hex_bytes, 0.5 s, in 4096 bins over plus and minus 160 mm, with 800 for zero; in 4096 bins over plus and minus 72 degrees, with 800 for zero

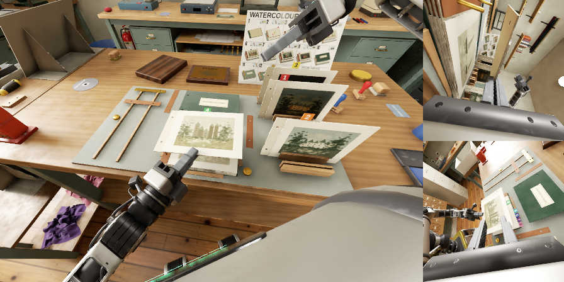R 128 148 366, -77 62 -15, 17 43 89, 30. L -47 328 214, 55 -4 83, -6 -100 0, 3. Base. Head -20 52. Camera 434, 0 79 62, 100 0 0

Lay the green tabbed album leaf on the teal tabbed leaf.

77B6C28286C87D065EB9780C6A27E3800800800FFF800800800800800
